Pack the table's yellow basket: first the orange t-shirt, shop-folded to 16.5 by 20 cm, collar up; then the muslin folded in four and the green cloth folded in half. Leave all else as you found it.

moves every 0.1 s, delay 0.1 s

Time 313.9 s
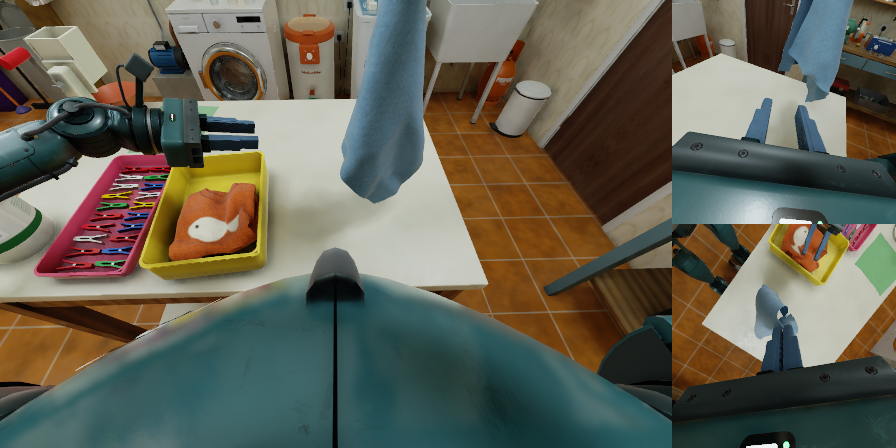C555 R528501349466594493421476557002e582493301 L472564344591527533533504406031e377546265 E500555

R499499504500491500500e486495500 L498493504499495495500
R499499503500494500500e490493498 L498495503499497496500
hold
L499499500
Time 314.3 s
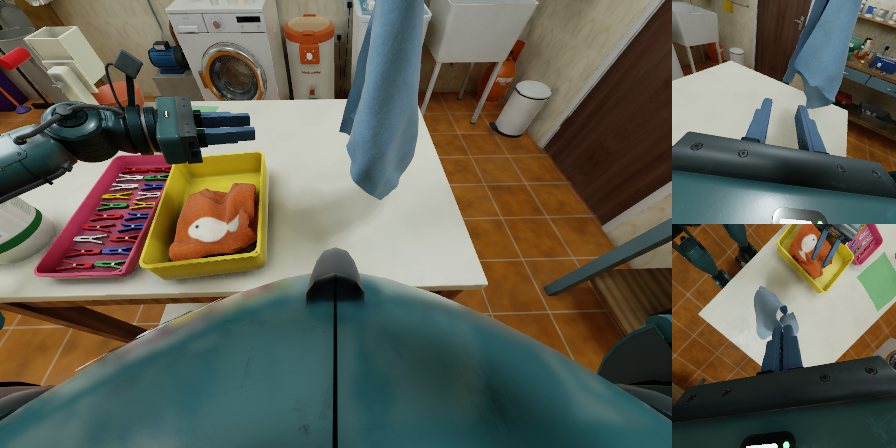C555 R527500350467594489415476547002e576491302 L471562345590521538539500408031e376547263 E500555

hold
hold
hold
hold
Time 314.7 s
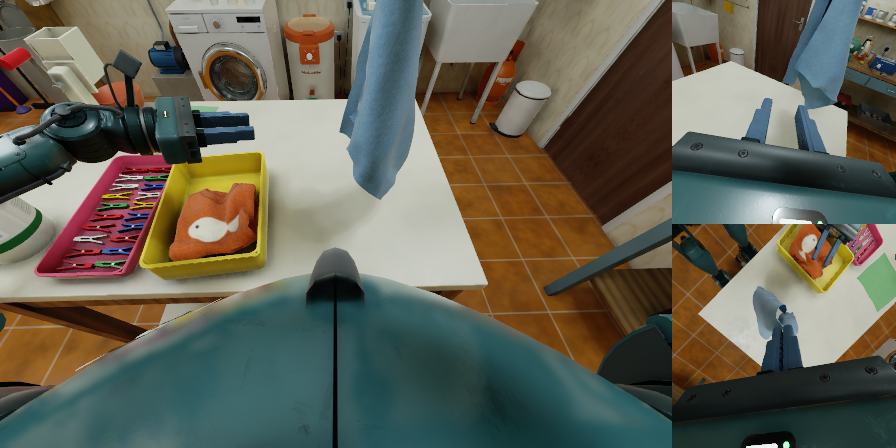C555 R527500350467594489415476547002e576491302 L471562345590521538539500408031e376547263 E500555

hold
hold
hold
hold
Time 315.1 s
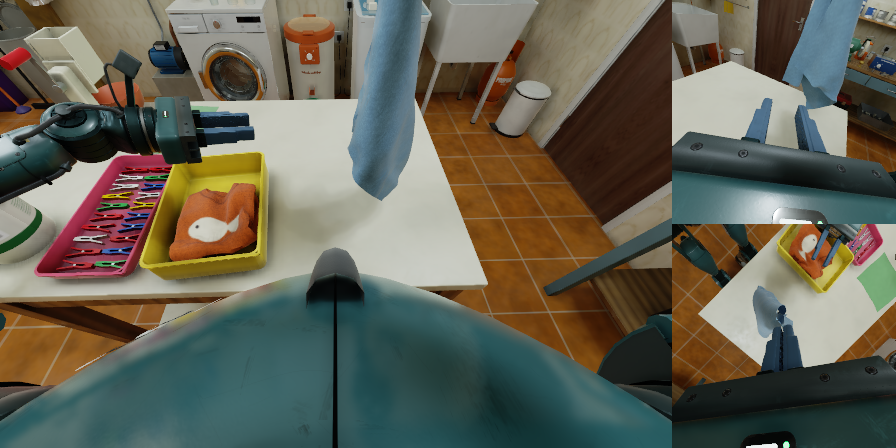C555 R527500350467594489415476547002e576491302 L471562345590521538539500408031e376547263 E500555

hold
hold
hold
hold
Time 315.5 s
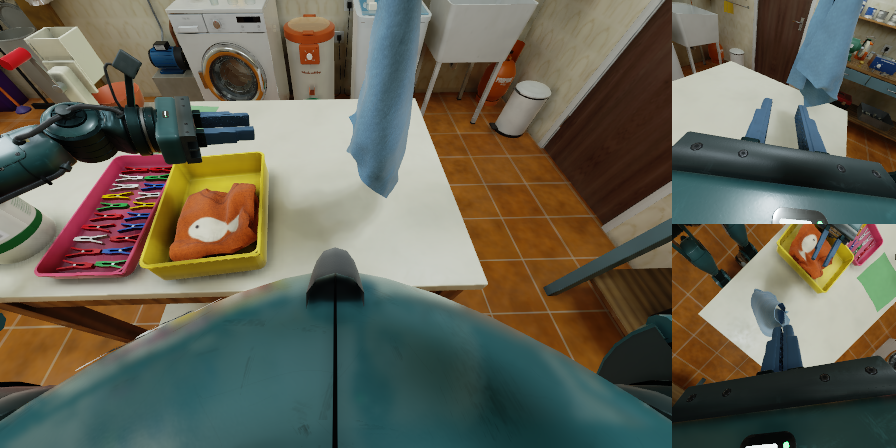C555 R527500350467594489415476547002e576491302 L471562345590521538539500408031e376547263 E500555

hold
hold
hold
hold
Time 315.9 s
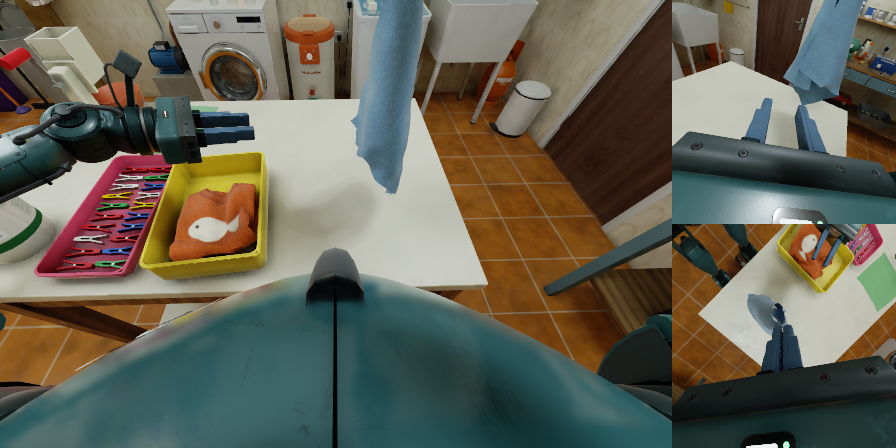C555 R527500350467594489415476547002e576491302 L471562345590521538539500408031e376547263 E500555

hold
hold
hold
hold
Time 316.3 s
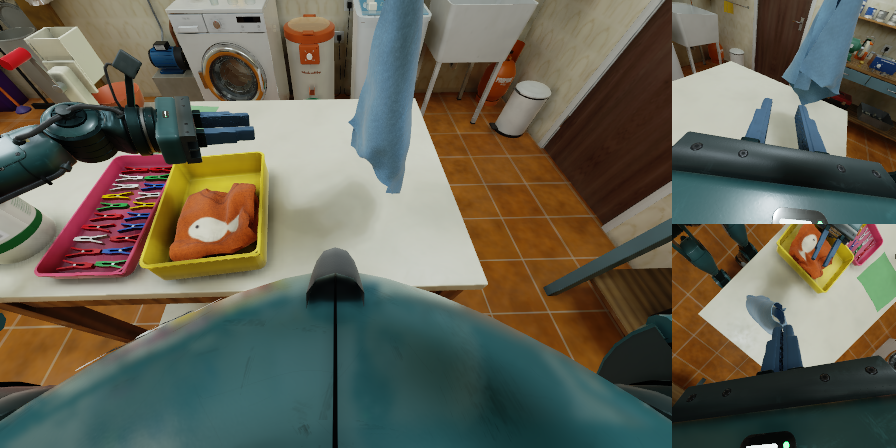C555 R527500350467594489415476547002e576491302 L471562345590521538539500408031e376547263 E500555

hold
hold
hold
hold
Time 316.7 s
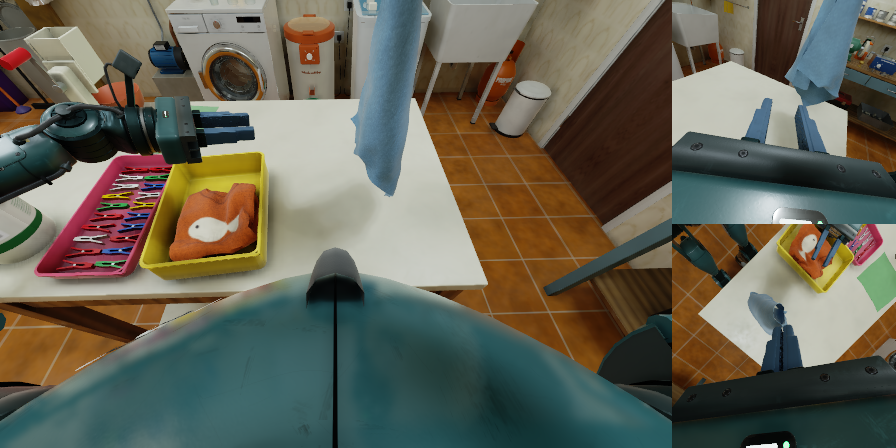C555 R527500350467594489415476547002e576491302 L471562345590521538539500408031e376547263 E500555

hold
hold
hold
hold
